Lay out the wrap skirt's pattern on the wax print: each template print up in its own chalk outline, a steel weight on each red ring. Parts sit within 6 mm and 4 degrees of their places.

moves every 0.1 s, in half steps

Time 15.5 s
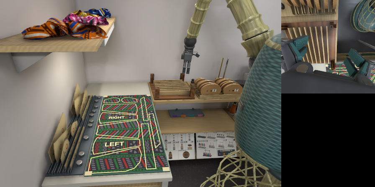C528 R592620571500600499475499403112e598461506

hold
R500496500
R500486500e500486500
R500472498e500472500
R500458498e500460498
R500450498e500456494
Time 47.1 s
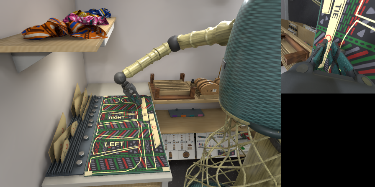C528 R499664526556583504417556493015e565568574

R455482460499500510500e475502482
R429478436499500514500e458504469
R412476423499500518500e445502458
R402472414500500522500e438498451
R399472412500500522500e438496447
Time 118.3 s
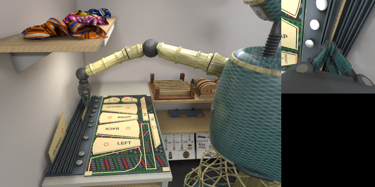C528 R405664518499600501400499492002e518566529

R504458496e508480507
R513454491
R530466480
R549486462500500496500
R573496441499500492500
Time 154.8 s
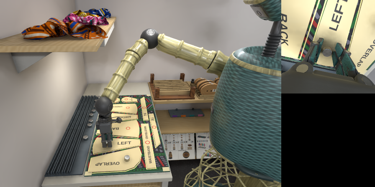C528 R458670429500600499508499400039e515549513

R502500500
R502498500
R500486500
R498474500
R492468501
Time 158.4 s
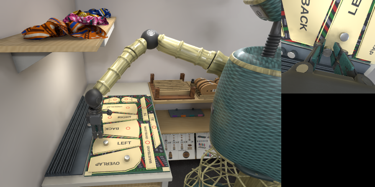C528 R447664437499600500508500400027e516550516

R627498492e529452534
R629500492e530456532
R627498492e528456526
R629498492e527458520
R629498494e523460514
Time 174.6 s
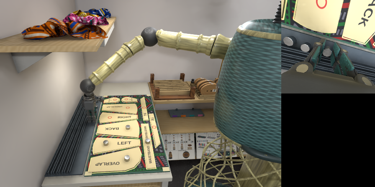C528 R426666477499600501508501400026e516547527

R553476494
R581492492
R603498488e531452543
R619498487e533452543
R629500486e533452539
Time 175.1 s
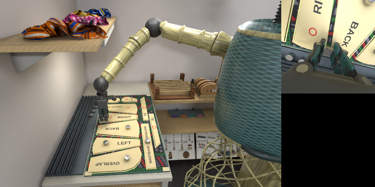C528 R448663475498600501508501400026e523534536

R629498486e533456537
R627498486e530460530
R627500488e528462526
R629500488e525466520
R627500486e523470518
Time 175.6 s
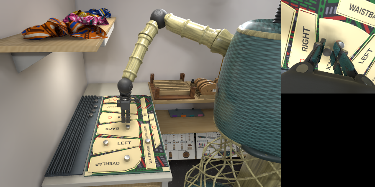C528 R483663471498600500508500400026e531523544

R627500486e519476514
R627500486e517482513
R625498486e515488513
R618500485e511496513
R595500487e507502511
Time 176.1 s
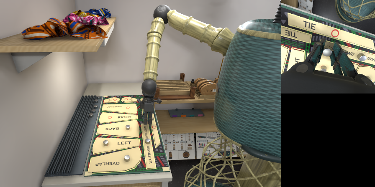C528 R514663468499600500508500400026e536518548

R571502491e505506510
R540512495
R518524497
R506526500
R502522500
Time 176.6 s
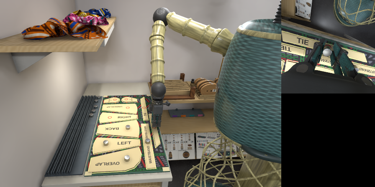C528 R527666466499600500508500400026e535522549

R502514500
R500508500
hold
R500500498
hold
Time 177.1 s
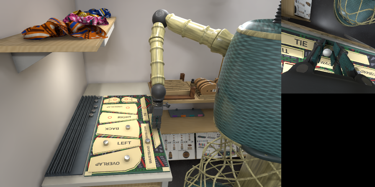C528 R528669467499600500508500400026e534524549

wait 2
R498500498
R496502496498500500500
hold
R500502500500500500512
hold
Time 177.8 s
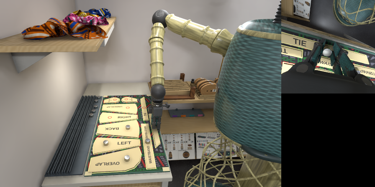C528 R527670466499600499508499400026e534525549

hold
hold
R500498498
R500486498
R498474500
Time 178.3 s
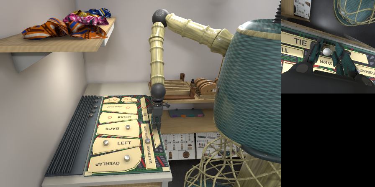C528 R527668466499600499508499400039e534524548

R490468503
R477470506
R451480512e510480503
R424494518e504490500
R400500526e498496496
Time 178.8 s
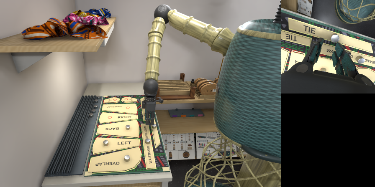C528 R514663469500600499508499400039e536518549

R385500529e494502496
R379498533e494510498
R379500533e490520497
R377500531e486526495
R377500531e483528491
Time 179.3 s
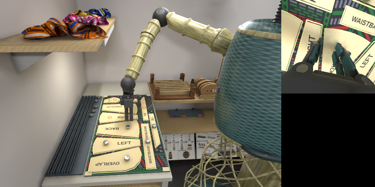C528 R481663478500600499508499400039e534522548

R377500531e481534488
R377500533e477542486
R375500532e475542482
R377500531e472544476
R377500531e468550469
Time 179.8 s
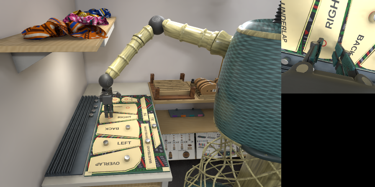C528 R448663487500600499508499400039e528533543

R379500531e467550463
R392500528e469546461
R406500523e471544462
R437502515e478532470
R465504509e489518483
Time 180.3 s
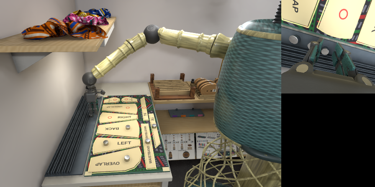C528 R424663493500600499508499400039e520545534

R484502505e496508494
R492502501
hold
R498502498
hold
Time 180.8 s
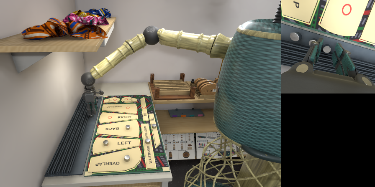C528 R422664494500600500508500400039e519547533

hold
hold
R502518500
R502534502
R500536500
R498522500502500500479
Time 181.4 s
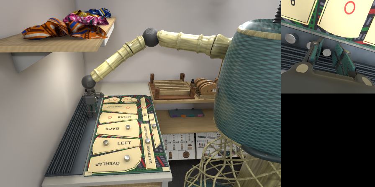C528 R422669494500600500508500400039e518550531

R502510500
hold
hold
R500498500
R500486498
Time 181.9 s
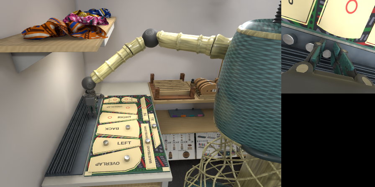C528 R422671494500600501508501400026e518551531

R502472498e507486511
R510464499
R524466498
R550476496
R579492494e531456543
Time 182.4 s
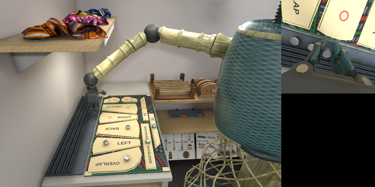C528 R428663493499600501508501400026e521543536

R599498494e538458551
R605498492e538456547
R593500493e533466539
R571500493e524474526
R540512495
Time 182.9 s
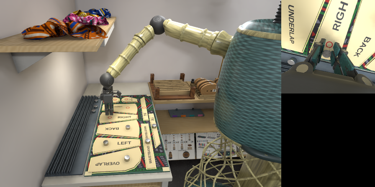C528 R452663492499600501508501400026e530533546

R518522499
R504526500
R500522500
R500514500
R500508500500500502500
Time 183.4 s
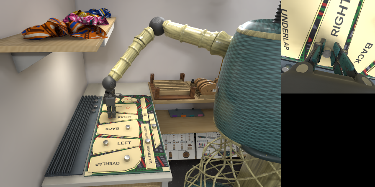C528 R454669492500600501508501400026e529535546

R500502498
R500500498
R498500498
hold
R500498498
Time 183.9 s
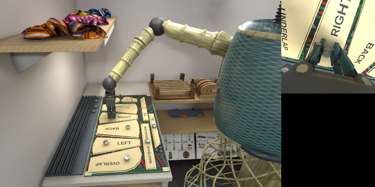C528 R454670491499600500508500400026e529535546

hold
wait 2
R500500500
R500502500498500500512
hold
hold
